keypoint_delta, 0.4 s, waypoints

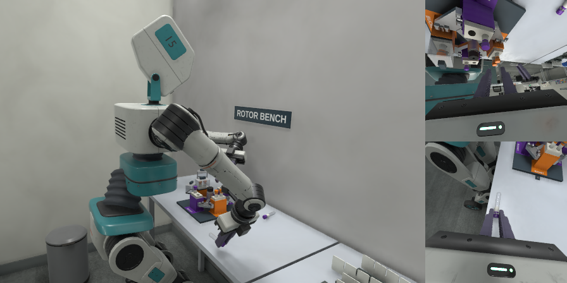R 46 492 827, -29 82 50, 82 -6 57, 15. L 51 387 1154, -37 61 -70, 89 0 -46, 27. Base. Camera 1232, 1 18 98, 100 -3 0

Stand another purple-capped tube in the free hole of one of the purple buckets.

R493470560497502491461484505 L440459549524551548522548545 B500500500
